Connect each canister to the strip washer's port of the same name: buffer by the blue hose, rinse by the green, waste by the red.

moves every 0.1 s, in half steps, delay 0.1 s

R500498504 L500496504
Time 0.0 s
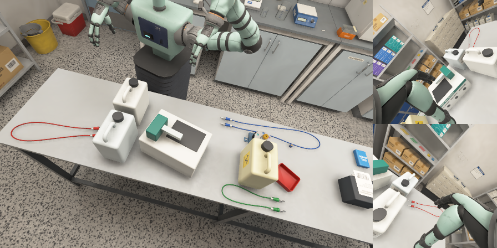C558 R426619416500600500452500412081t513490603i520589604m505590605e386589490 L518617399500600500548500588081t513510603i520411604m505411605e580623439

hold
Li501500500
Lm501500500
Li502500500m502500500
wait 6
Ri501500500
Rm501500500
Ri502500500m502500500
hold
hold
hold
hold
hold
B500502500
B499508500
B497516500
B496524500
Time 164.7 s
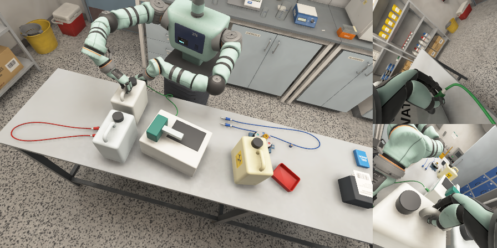C558 R442667392500600500589500454000t513539603i520550605m505544605e414636472 L452700426496599485597499474010t513473605i520451606m506450605e544653398

R502508502t509542461i496477487m497478483
R506508503t508540463
R508512501t508537465
R508514499
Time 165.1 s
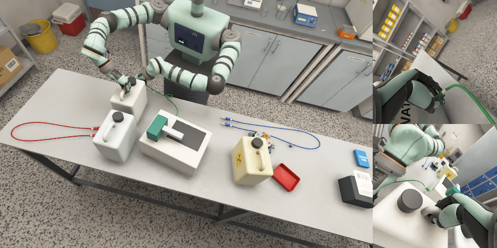C558 R441668393501600499589499454000t513545601i520546603m505541603e413637472 L451700426497599485597499474010t512473605i520451606m506450605e544653398

R510516499t509538464i496480488
Lt501485495
Lt501484494i499507497m499509496
Lt502482493i498508496m499511495
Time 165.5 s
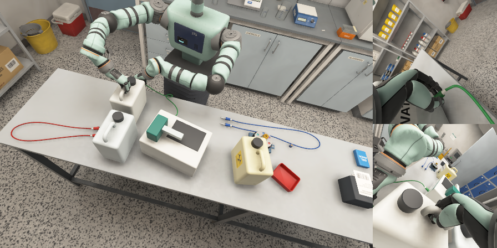C558 R441668393502600499589498454000t513545601i519545603m505541603e413638472 L451700426496599485597499474010t512473604i520451606m506449606e544653398

Lt502482493i498509496
hold
hold
R506520499 L502498498
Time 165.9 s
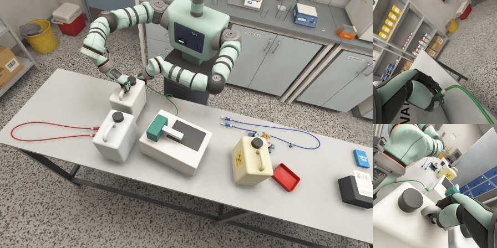C558 R441668393501600499589498454000t513545601i519545603m505541603e413638472 L451700426496599485597499474010t511472604i520451605m506449606e544653398

R502520500 L500498498502500500500
R500522500 L498498500
R500522500 L498498500502500500500
R498522500 L498498500
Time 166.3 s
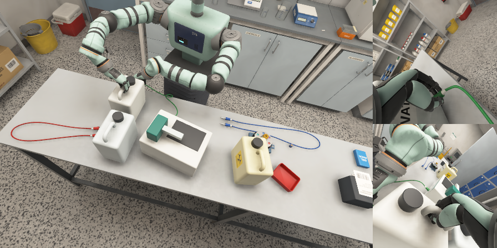C558 R439668394501600499589498454000t513545601i519545603m505541603e413638473 L450699427496599485596500474010t511472604i520451605m506449606e543653399

R500522500 L498496498
L500496496502498500500
R507520495 Lt504482494m499513494
hold
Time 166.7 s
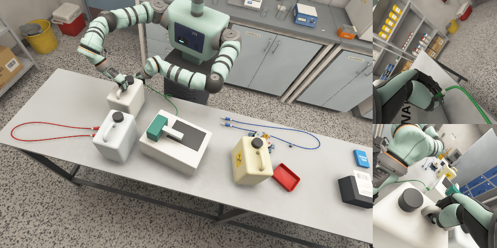C558 R438668394502600499589498454000t513545601i519545603m505541603e412638473 L449699427497599486597500474010t511472604i520451605m506449606e542653399

L505498494
R509522493t509537465
Ri496482490m499487491
hold
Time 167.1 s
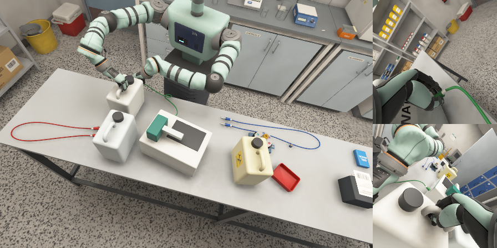C558 R438668395502600499589498454000t513546600i519544602m504536598e412638473 L449699427497599486597500474010t512472604i520451605m506448606e542653399

hold
hold
hold
hold
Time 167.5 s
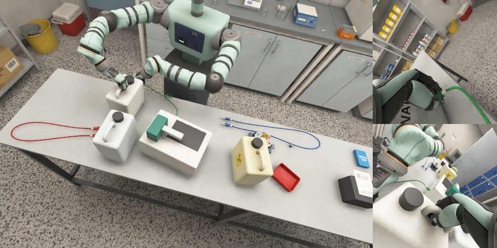C558 R438668395502600499589498454000t513546600i519544602m504536599e412638473 L449699427496599486597500474010t511472604i520451605m506448606e542653399

hold
R504516496 L498500496
R500510500 L494500499t506482493i499508497
R500504504
